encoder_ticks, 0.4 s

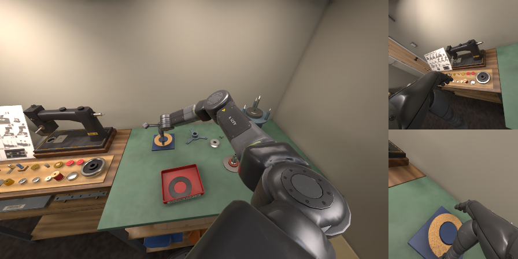R joints 87 38 -123 63 -124 33 -93, 650 -348 54, 11 9 -99, 89 -45 6, 96, tips 15 -21 118, 21 112 122, 4 116 120, -12 117 116, -28 110 98. L joints 111 37 -85 95 -104 86 -122, 530 146 418, 0 0 -100, -100 0 0, 96, tips 15 12 123, 21 -106 124, 4 -106 125, -13 -107 122, -28 -104 102. Torso joints 349. Base. Head -44 40. Camera 59 -60 650, 54 -53 -65, -69 -72 1
3033,2475,646,2761,638,2426,992,96,15,-21,118,21,112,122,4,116,120,-12,117,116,-28,110,98,3310,2474,1084,3133,870,3031,657,96,15,12,123,21,-106,124,4,-106,125,-13,-107,122,-28,-104,102,349,0,0,2048,1548,2507

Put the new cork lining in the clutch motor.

3031,2473,647,2760,635,2427,997,96,15,-22,118,21,115,119,4,116,120,-12,117,116,-28,113,96,3310,2474,1084,3132,870,3031,656,96,15,12,123,21,-106,124,4,-106,125,-13,-107,122,-28,-104,102,349,0,0,2048,1548,2506
